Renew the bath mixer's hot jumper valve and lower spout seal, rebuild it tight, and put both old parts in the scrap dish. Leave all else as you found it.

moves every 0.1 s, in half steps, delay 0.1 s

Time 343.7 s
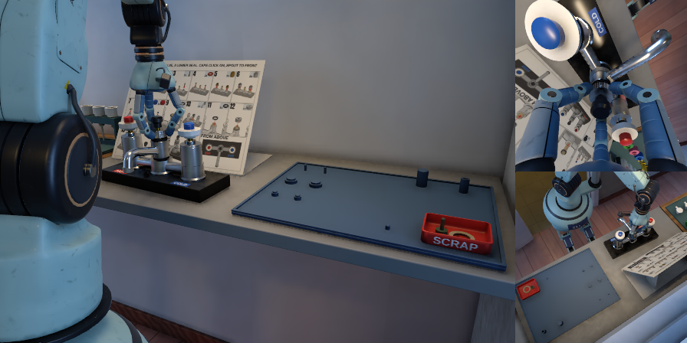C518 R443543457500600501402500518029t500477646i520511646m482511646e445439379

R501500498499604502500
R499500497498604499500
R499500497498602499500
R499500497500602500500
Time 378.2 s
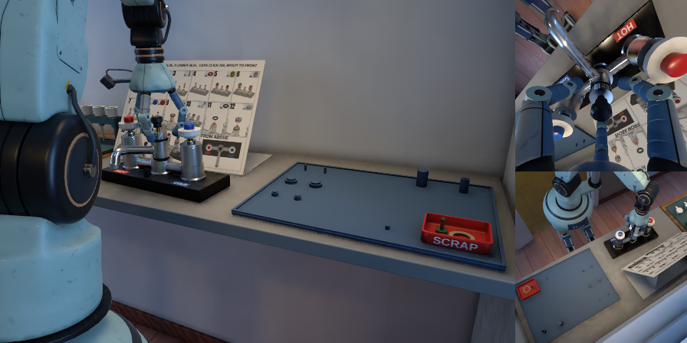C518 R443543457500600500515500599060t500462646i533518646m467520647e445439380

R500492500
R500480500
R500460500
R501440498
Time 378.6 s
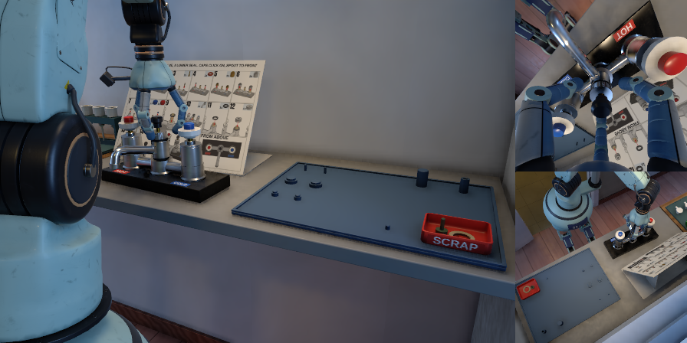C518 R443541457500600500515500599060t500462646i533519646m467519647e445439379

R505426496
R511422490
R527428478
R545438463
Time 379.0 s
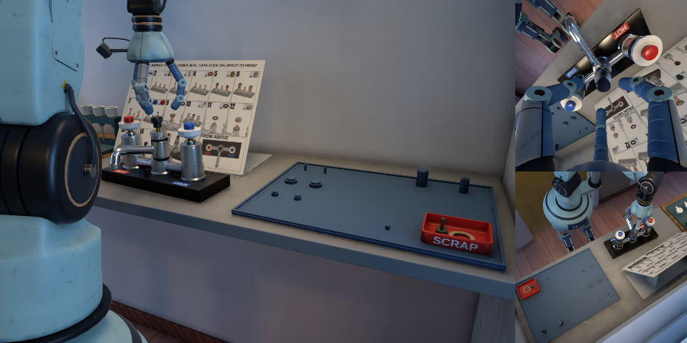C518 R444526456500600500515500599060t500462646i533519646m467519647e445436372

R563452449
R573466438
R581476434
R582482432
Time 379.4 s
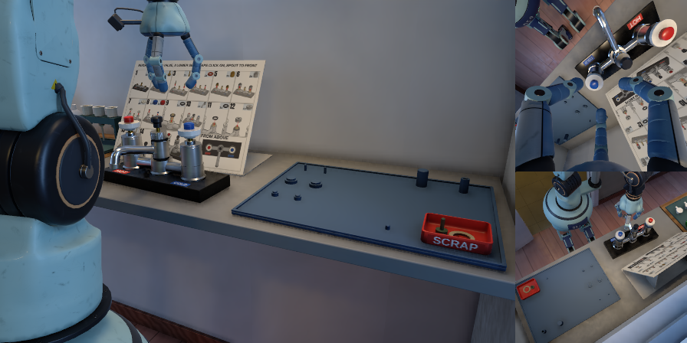C518 R457515446500600501515500599060t500462646i533519646m467519647e445434360

R583484433
R582486435
R572488440
R563490449
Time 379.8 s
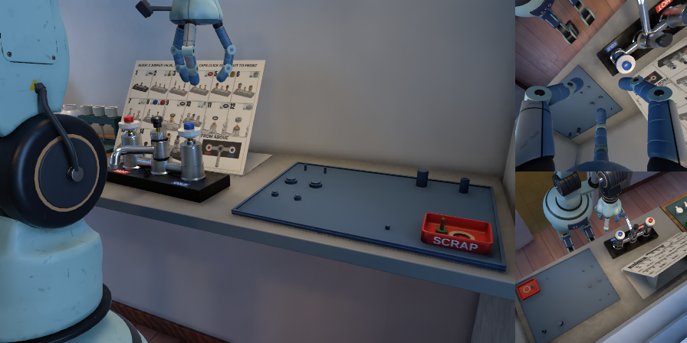C518 R475511431499600501515499599060t500462646i533519646m467519647e440433351

R548492461
R534496474
R520498486
hold
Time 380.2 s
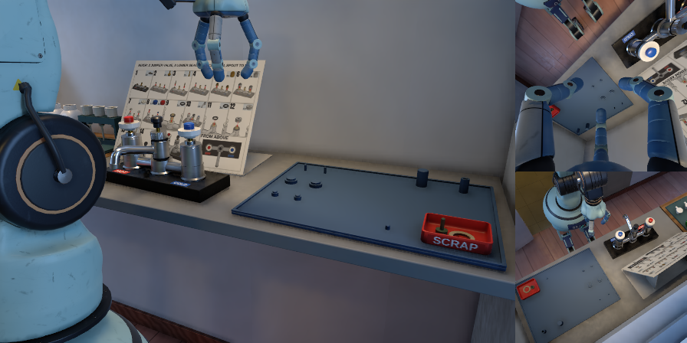C518 R485509422500600500515500599060t500462646i533519646m467519647e437433350

R501500498
hold
hold
hold
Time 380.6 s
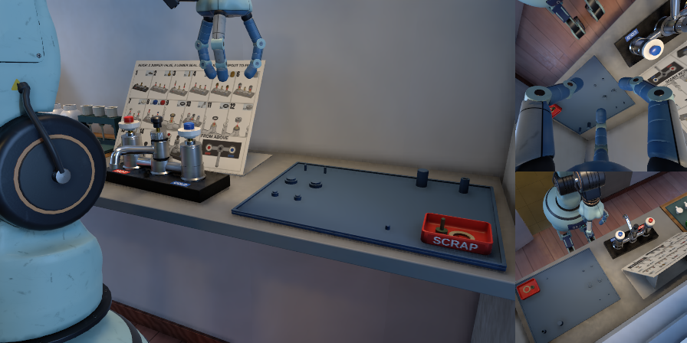C518 R486509421500600500515500599060t500462646i533519646m467519647e437433350

hold
hold
hold
hold
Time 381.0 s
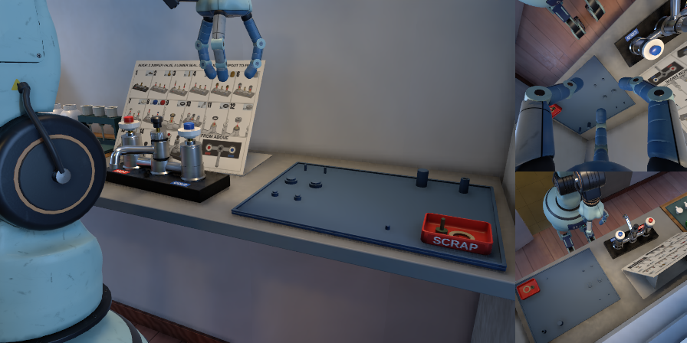C518 R486509421500600500515500599060t500462646i533519646m467519647e437433350

done
